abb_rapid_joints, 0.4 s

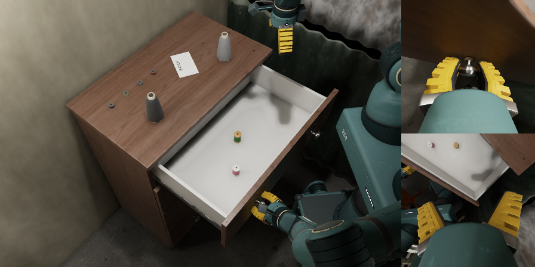R joints 15 -5 1 124 -23 58 -2, 369 -332 430, 0 0 -100, 0 -100 0, 87. L joints 17 72 4 122 -50 -43 -9, 447 12 55, 40 -72 -57, -66 -65 37, 29. Torso joints 165. Camera 644 482 1119, -2 -59 -81, -100 8 -4
T_ROB_R: MoveAbsJ [14.9,-4.7,1.0,124.0,-23.0,57.9,-2.3], vmax, fine, tool0;
T_ROB_R: g_MoveTo 87.0;
T_ROB_L: MoveAbsJ [16.6,72.0,4.2,121.5,-49.6,-42.6,-9.3], vmax, fine, tool0;
T_ROB_L: g_MoveTo 29.2;
Set_torso [165.0];

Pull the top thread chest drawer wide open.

T_ROB_R: MoveAbsJ [12.6,5.9,3.1,127.1,-27.9,47.2,7.2], vmax, fine, tool0;
T_ROB_R: g_MoveTo 50.0;
T_ROB_L: MoveAbsJ [16.6,72.0,4.2,121.7,-49.5,-42.7,-9.4], vmax, fine, tool0;
T_ROB_L: g_MoveTo 60.3;
